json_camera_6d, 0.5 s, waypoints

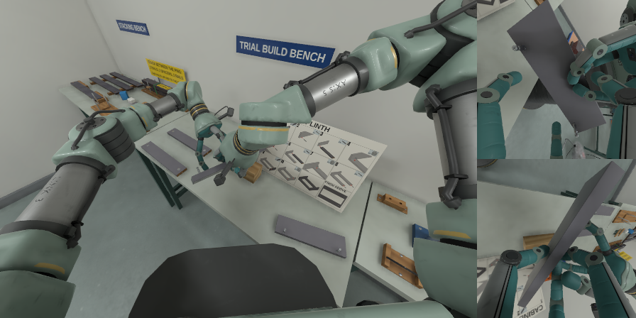R -26 5 473, -28 26 92, -44 -89 12, 12, tips 0 -21 146, 9 6 143, -9 6 143. L -48 -6 511, 48 88 -7, 30 -24 -92, 120, tips 0 68 147, 59 -34 146, -59 -34 146. Base. Camera 621, 0 -70 -71
{"right": {"position": [-0.026, 0.005, 0.473], "rotation": [-0.851, 0.377, -0.365, -0.444, -0.888, 0.118], "gripper": 0.012, "thumb": [0.000, -0.021, 0.146], "index": [0.009, 0.006, 0.143], "middle": [-0.009, 0.006, 0.143]}, "left": {"position": [-0.048, -0.006, 0.511], "rotation": [0.826, -0.419, 0.377, 0.303, -0.235, -0.924], "gripper": 0.120, "thumb": [0.000, 0.068, 0.147], "index": [0.059, -0.034, 0.146], "middle": [-0.059, -0.034, 0.146]}, "base": [0.000, 0.000, 0.000]}

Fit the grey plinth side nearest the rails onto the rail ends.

{"right": {"position": [-0.014, 0.018, 0.466], "rotation": [-0.853, 0.370, -0.367, -0.440, -0.889, 0.124], "gripper": 0.000, "thumb": [0.000, -0.005, 0.139], "index": [0.005, -0.002, 0.138], "middle": [-0.005, -0.002, 0.138]}, "left": {"position": [-0.098, -0.007, 0.568], "rotation": [0.684, -0.626, 0.375, 0.430, -0.070, -0.900], "gripper": 0.142, "thumb": [0.000, 0.082, 0.147], "index": [0.071, -0.041, 0.147], "middle": [-0.071, -0.041, 0.146]}, "base": [0.000, 0.000, 0.000]}
